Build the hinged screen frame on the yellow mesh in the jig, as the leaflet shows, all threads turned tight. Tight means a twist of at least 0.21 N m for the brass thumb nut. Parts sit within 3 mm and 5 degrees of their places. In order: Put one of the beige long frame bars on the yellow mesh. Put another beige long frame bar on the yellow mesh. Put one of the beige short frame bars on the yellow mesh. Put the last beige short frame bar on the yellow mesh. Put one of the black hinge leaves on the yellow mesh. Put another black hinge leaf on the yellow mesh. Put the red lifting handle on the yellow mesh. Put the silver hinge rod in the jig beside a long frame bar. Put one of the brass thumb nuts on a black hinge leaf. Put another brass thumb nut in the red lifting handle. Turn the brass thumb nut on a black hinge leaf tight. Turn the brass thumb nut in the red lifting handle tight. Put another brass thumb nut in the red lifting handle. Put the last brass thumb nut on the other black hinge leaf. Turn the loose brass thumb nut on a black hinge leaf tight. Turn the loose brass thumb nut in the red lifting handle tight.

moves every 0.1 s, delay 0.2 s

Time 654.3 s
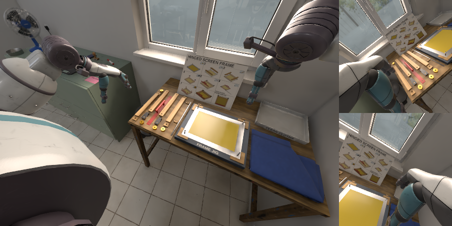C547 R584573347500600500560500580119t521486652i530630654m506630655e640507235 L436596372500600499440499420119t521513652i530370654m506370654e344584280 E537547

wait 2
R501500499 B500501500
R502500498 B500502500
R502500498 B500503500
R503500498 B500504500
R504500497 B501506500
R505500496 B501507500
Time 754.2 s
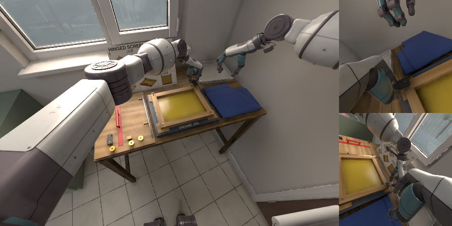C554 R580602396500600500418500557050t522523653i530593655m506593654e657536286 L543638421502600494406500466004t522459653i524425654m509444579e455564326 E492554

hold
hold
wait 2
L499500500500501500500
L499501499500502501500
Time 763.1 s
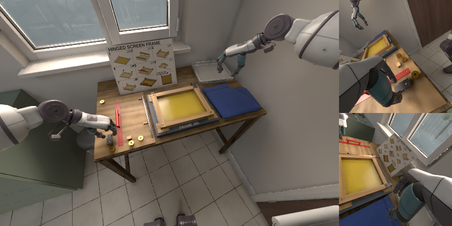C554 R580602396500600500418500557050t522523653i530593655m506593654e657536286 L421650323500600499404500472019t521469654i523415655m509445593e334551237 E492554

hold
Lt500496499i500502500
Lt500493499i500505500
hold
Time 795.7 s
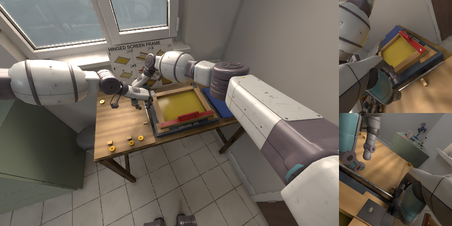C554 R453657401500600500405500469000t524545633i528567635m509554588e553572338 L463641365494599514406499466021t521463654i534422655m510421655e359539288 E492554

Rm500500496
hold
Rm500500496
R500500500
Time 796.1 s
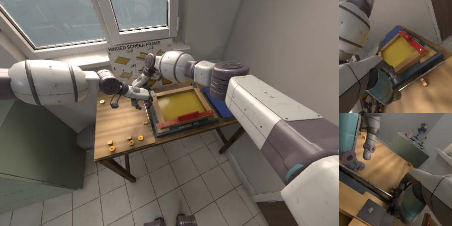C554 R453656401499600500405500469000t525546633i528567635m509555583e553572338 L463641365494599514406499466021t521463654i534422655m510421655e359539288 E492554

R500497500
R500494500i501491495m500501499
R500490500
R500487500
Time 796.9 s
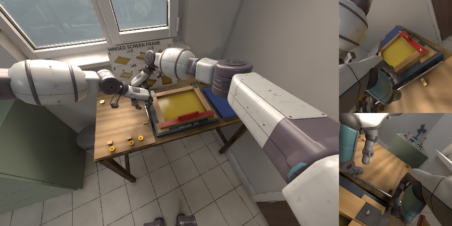C554 R454651401499600502405500468000t525546633i529567635m509555579e557569339 L463641365494599514406499466021t521463654i534422655m510421655e359539288 E492554

R496489497502499501500
R492492496502499501500e503492501
R491495495502499501500
R492497495502499501500
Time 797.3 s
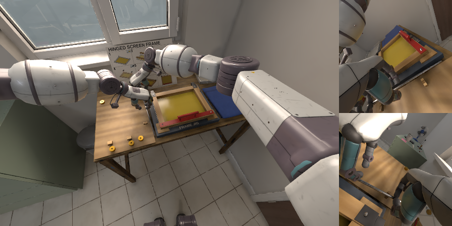C554 R452646401498600505406499467000t525546633i529567635m509555579e559567339 L463641365494599514406499466021t521463654i534422655m510421655e359539288 E492554

R495500496
hold
hold
L505509497501497500500t500499500i500501500
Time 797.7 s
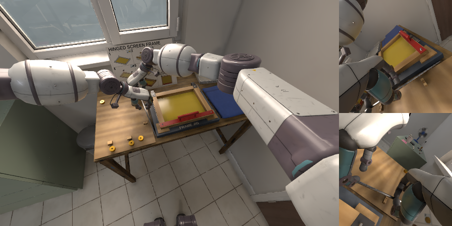C554 R450645399497600507406499466000t524546633i529567635m509555579e559566340 L463641365494599513406499466021t521463654i534422655m510421655e359539288 E492554

L509518495502494501500m499502500
L507522496
R500500500 L502517501
L499510502
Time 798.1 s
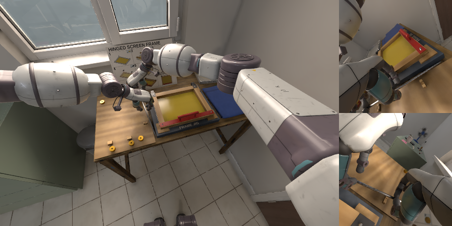C554 R450645399497600507406499466000t524546633i529567635m509555579e559566340 L465645364493599514408499462020t521462654i534422655m509422655e360541289 E492554

hold
hold
Lt500498500i500500501m500502500
Lt500494500i500503501m500505500
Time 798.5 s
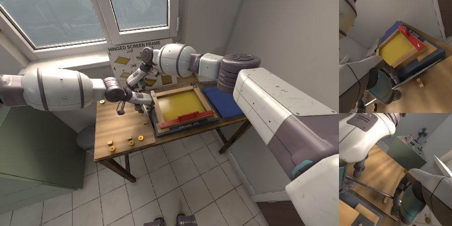C554 R450645399497600507406499466000t524546633i529567635m509555579e559566340 L465649364492599515408499461017t522462654i533425654m509423655e361544290 E492554

Li500504501
Lt500494500i500505500m500505500
Lt500494500i500507500m500505500
Lt500495500i500502499m500505500
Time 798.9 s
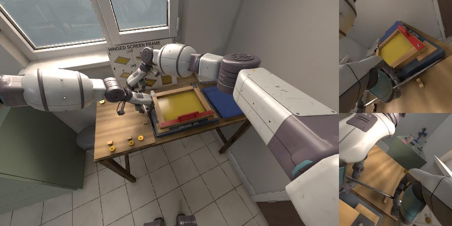C554 R450645399497600507406499466000t524546633i529567635m509555579e559566340 L465649364492599515408499461008t522456654i534428655m509428655e361544290 E492554

Lt500495498i499505498m500502498
Lt501484494i498510496m500507496
Lt503474489i497515494m499512493
Lt503472488i497516494m499513494
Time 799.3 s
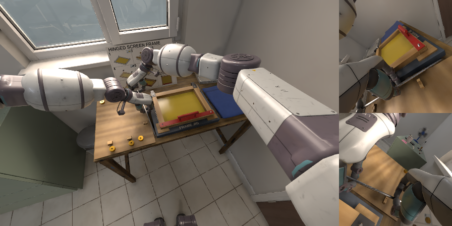C554 R450645399497600507406499466000t524546633i529567635m509555579e559566340 L465649364492599515408499461004t522454654i534430655m509429655e361544290 E492554

Lt503472488m499513493
Li497516494m499513494
hold
hold
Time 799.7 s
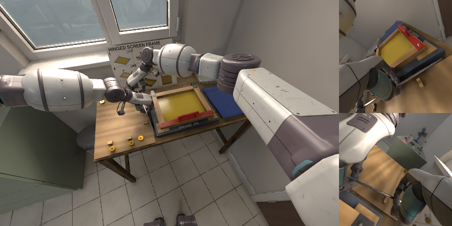C554 R450645399497600507406499466000t524546633i529567635m509555579e559566340 L465649364492599515408499461001t522452653i534431655m510430654e361544290 E492554

hold
Rt501506498i500493496
Rt500502499i500498498
Rt500499500i501500500
Ri500501500
Rt500499500i500501500
Rt500499500i500502500
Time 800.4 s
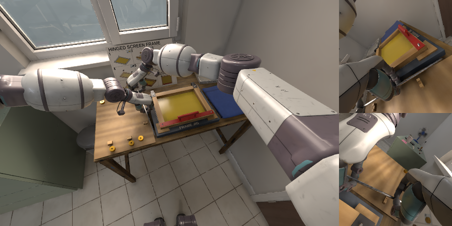C554 R450645399496600507406499466000t524545633i529567635m509555579e559566340 L465649364492599515408499461001t522452653i535431655m510430654e361544290 E492554

Rt500496500i500504500
Rt500492501i499509500m500499504
Rt500493500i498509500m500499508
Rt500496500m500498509
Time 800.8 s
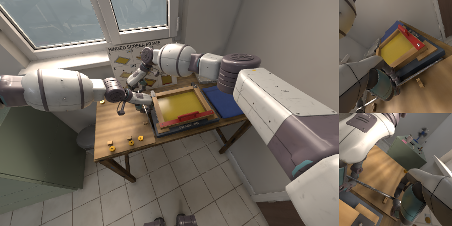C554 R450645399497600507406499466000t524543633i528569635m509555579e559566340 L465649364492599515408499461001t522452653i535431655m510430654e361544290 E492554

Rt500500499m500500508
Rt500501500m500500506 Lt504473488
Rm500501504
hold
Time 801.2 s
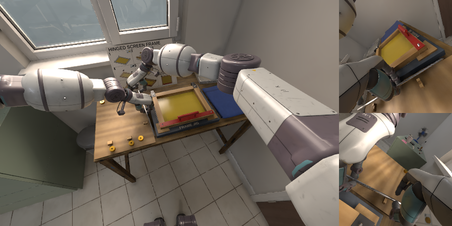C554 R450645399497600507406499466008t524537633i526578635m509554590e559566340 L465649364492599515408499461001t522452653i535432655m510430654e361544290 E492554

hold
hold
R500498500
R500488500500501500500
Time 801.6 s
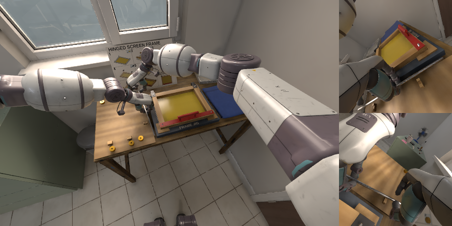C554 R450645399497600507406499466008t524538633i526578635m509554592e559566340 L465649364492599515408499461000t522452653i535432655m510430654e361544290 E492554

R500477500499502499500
R501475501496508499500
R503481502493514498500 L500498499e500497500
R508488504492517498500 L500489500500498500500e498493498
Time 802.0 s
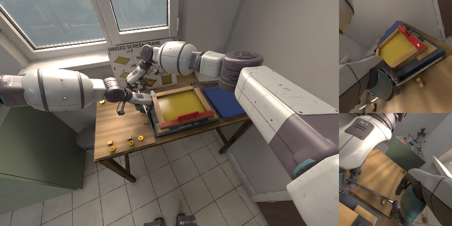C554 R450640399497600507406499467008t524538633i526578635m509554592e560563340 L465649364492599515408499461000t522452653i535432655m510430654e361544289 E492554

R511490505492517498500 L499477501500496499500e495489495
R515494506492518498500e514489501 L491472500500491499500e488490487
R515496505492518498500e514490501 L483472500499485498500e483494481
R515495505492517498500e514490501 L478476503499482498500e483498480
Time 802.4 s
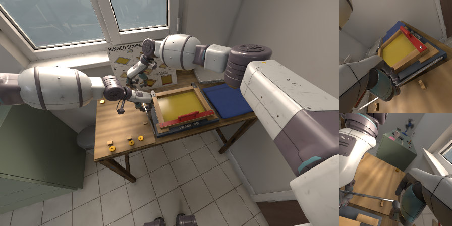C554 R453634400500600496401500489008t524538633i526578636m509554592e564559341 L465645364492599515409499458000t522452652i535432655m510430654e360542289 E492554

R515497505492517498500 L477483506499482498500t505473489m498514493e486502482
R516499506492518498500 L477490510499482498500e489504485
R517498508492518498500 L478492512499481498500e492505488
R517500506492517497500 L479496511499481498500e494508490
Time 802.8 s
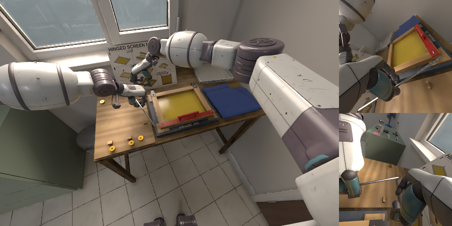C554 R460632402501598482402504518008t524538633i526578636m509554592e572554341 L456635366492599512424501436000t522452653i535432655m510430654e353540279 E492554

R516500505492517497500 L480496511499482498500e495507492
R516500505492517498500 L480498511499482498500e496507494
R517501506492517498500 L481499512500482498500e498507496
R518501506492518498500 L481500513500482499500i495516493e499507497
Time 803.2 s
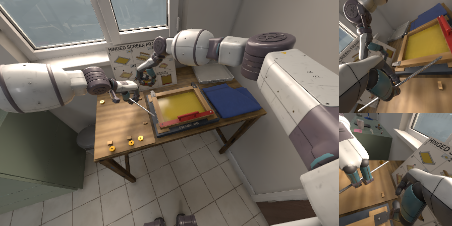C554 R466632404499596472408510538008t524538633i526578636m509554592e575551341 L448633370492599508441502419000t522452653i535432655m509430654e351543276 E492554

R517500506492518498500 L482501513499481499500e500506499
R517502505492517498500 L482503512499481498500e501507501
R517502505492517497500 L483503512499482498500
R517502506492517497500 L483504513499482498500t501477490i499512495m499509495
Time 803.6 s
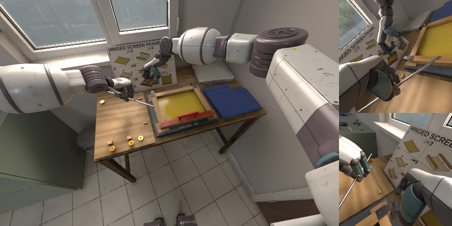C554 R473632406492592461423519561008t524538633i526578636m509554592e581548340 L439633376494600504469502405000t523452653i533432655m509431654e350546275 E492554

R517503506492517498500 L483505513500481499500
R517505505492517498500 L483507513500481499500
R517505505492518497500 L485509512499482499500e506506507
R516506505492518497500 L487512511499482498500m499506497e508507509
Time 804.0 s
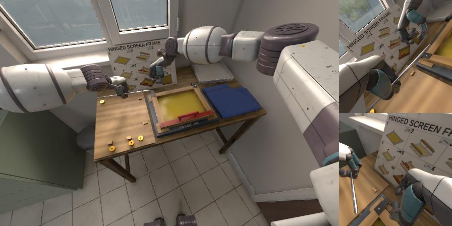C554 R480633408484587453441530575008t524538633i526578636m509554592e585545339 L432635381496600502495502400000t523445651i534435654m508438651e352550276 E492554

R514508504492517498500 L490516509499482498500e509510510
R512514502492517498500 L496522505499484499500e510514511
R508514502493516498500 L501521503500488500500t502479491
R505508502495510498500 L502513501500493500500
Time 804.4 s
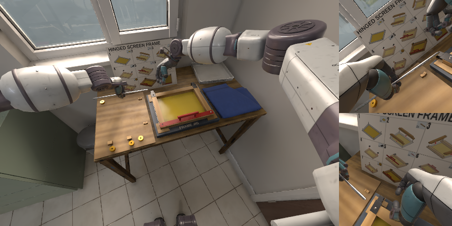C554 R486636409473581448463541583008t524538633i526578636m509554592e587544339 L427641385499600499522500402000t523445651i534435654m508438651e355554280 E492554

hold
Li496513495
hold
hold
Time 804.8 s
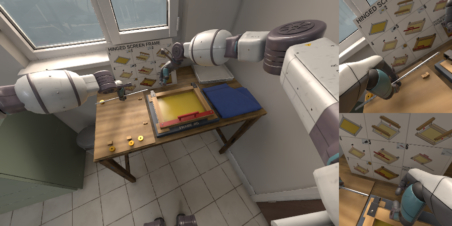C554 R488639410468578447474547584008t524538633i526578636m509554592e587544338 L427645386499600499530499405000t523445651i534435654m508438651e356556282 E492554

hold
L502500496500500499500m500507497
L504499491501500498500
L505499487501500498500
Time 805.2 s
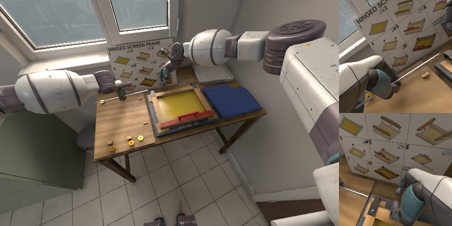C554 R488639410469579447474547584008t524538633i526578636m509554592e587544339 L427645386499600499530499405000t523445651i533434654m508438651e357556282 E492554

L507499485501500497500t502479490
L509499483501500497500
L510499482501500496500e493499490
L512498481501501496500
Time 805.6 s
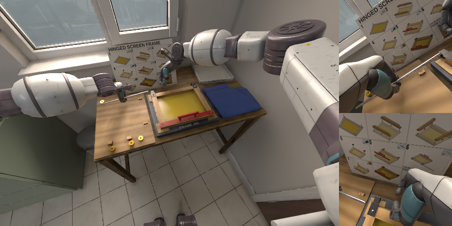C554 R488639410469579447474547584008t524538633i526578636m509554592e587544339 L430645380503600501530500405000t523445651i533434654m508438651e354558278 E492554

L513498481501501496500
L515499483500500497500
L518499486
L522499492
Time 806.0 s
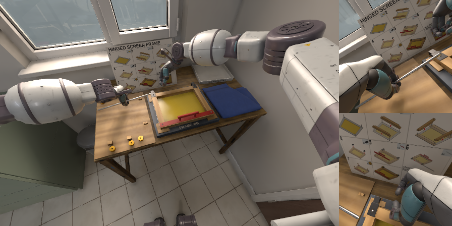C554 R488639410469579447474547584008t524538633i526578636m509554592e587544339 L435645373508600502529500404000t523445651i533434654m508438651e352558275 E492554

L523500497e509502513
L523500502e512502516
L522501505e513503517
L519504506
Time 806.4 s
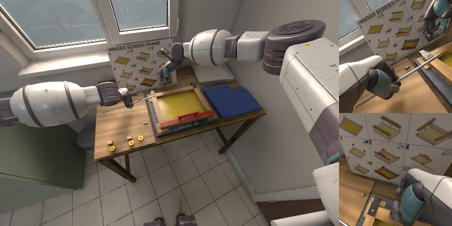C554 R488639410469579447474547584008t524538633i526578636m509554592e587544339 L444645369509600502530499404000t523445651i533434654m508438651e355560279 E492554

L515508505
L509510503
L504511501
L501510500
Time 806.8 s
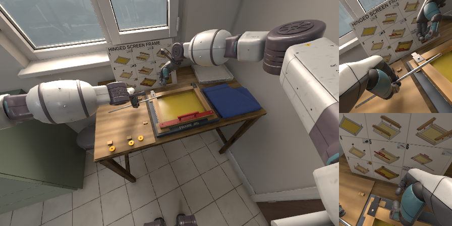C554 R488639410469579447474547584008t524538633i526578636m509554592e587544339 L451647372509600502530499404000t523445651i533434654m508438651e360562284 E492554

L500508500
L500504500
hold
hold
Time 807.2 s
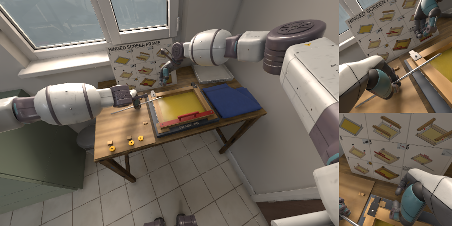C554 R488639410469579447474547584008t524538633i526578636m509554592e587544339 L452651372509600502530499404000t523445651i533434654m508438651e361564284 E492554

L500500500t502484493i498510496m500505497
Lt500494498i499504499m500502499
Lt500501500i500499500m500499500
hold
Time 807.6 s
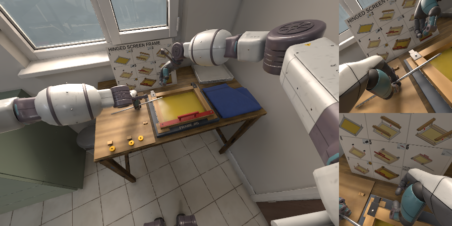C554 R488639410469579447474547584008t524538633i526578636m509554592e587544339 L452651372509600502530499404000t523445651i534434655m509438651e361565284 E492554

Li500499500m500499500
Lt499506501i500495500m500494502
Lt499512501i501491500m500489502
Lt498514502i500491500m500487502
Lt499510501
